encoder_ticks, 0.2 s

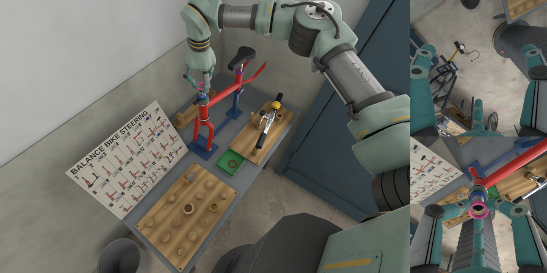R joints 105 46 -111 65 -108 102 -41, 589 -405 389, 0 0 -100, -90 -44 0, 28, tips 0 -23 146, 19 11 146, -19 11 146. L joints 135 58 -106 102 -114 138 -98, 408 349 594, 0 0 -100, 0 -100 0, 142, tips 0 82 147, 71 -41 147, -71 -41 147. Torso joints 480. Base. Camera 246 47 897, 34 -45 -82, -82 -57 -3
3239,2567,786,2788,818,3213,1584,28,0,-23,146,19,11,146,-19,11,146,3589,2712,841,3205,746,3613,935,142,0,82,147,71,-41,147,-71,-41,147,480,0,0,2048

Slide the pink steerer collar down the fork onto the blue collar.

3230,2571,789,2795,817,3203,1593,13,0,-7,139,-2,-1,134,1,0,135,3589,2712,841,3205,746,3614,935,142,0,82,147,71,-41,147,-71,-41,147,480,0,0,2048
